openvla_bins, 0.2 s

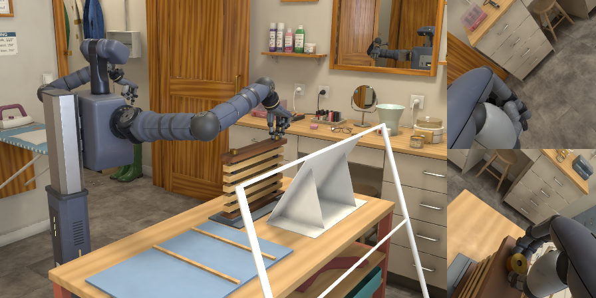R 198 -52 1833, -1 97 26, 64 -20 75, 21, tips 14 29 124, 24 65 125, 6 65 125, -9 40 58, -21 40 53. L -462 -233 2435, 2 96 28, -78 19 -59, 0, tips 21 -44 80, 17 -47 124, 6 -44 74, -10 -40 66, -22 -39 60. Base. Camera 687, 0 -97 -26

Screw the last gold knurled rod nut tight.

127 128 129 128 201 148 15 128 130 127 128 127 127 128 127 127 127 129 128 128 128 128 128 128 128 128 128 128 0 128 128 128 128 128 128 128 128 128 128 128 128 128 128 128 128 128 128
